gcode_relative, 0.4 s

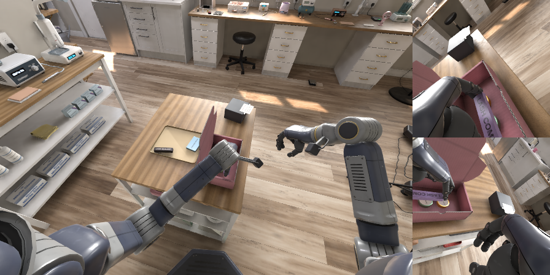R 493 -264 1004, 0 0 -100, 82 57 0, 24, tips 15 27 124, 24 66 126, 6 67 125, -10 40 66, -21 39 60. L 487 -64 907, -1 1 -100, -98 21 1, 95, tips 15 8 124, 24 -102 126, 6 -101 126, -10 -43 56, -22 -42 51. Base. Head 4 50. Camera 111 4 1510, 64 5 -77, 7 -100 0

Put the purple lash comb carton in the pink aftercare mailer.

T1 G91 G1 X0.0 Y0.0 Z0.0 A0.0 B0.0 C0.0 S24.4
T2 G91 G1 X27.4 Y-12.1 Z-10.7 A0.0 B0.0 C0.0 S80.3
